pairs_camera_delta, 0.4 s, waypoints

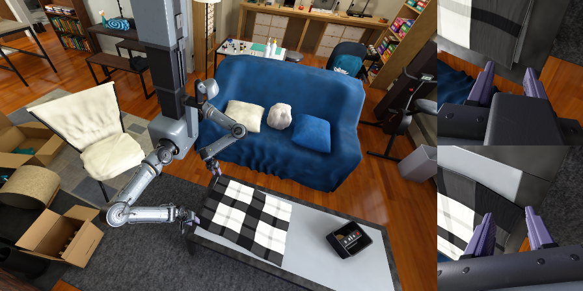R -159 504 1233, 38 58 72, -92 32 22, 45. L -13 222 1502, 35 73 58, -87 4 48, 45. Base. Camera 1310, 5 -67 -74

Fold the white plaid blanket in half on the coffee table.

R: position x=+7 y=-19 z=-18 rotation rx=-0.2 ry=+5.3 rz=+26.5 | L: position x=-2 y=-17 z=-22 rotation rx=+4.8 ry=-9.5 rz=+9.0 | base forward=+0 left=+0 turn_left=+0.0
